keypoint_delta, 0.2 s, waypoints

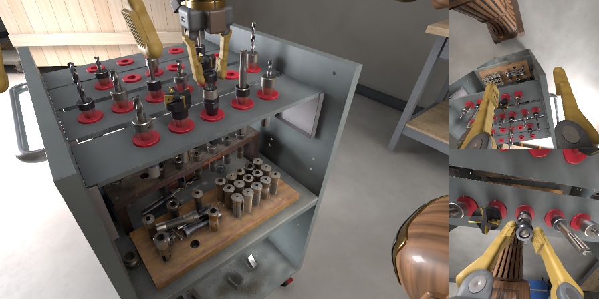R -34 211 518, 0 100 0, 88 0 47, 30. L -116 70 212, 1 100 -2, -82 0 -57, 100. Camera 654, -1 62 79, 100 2 0

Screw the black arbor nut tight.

R500500501504499528495499469 L500500499500500501500500501
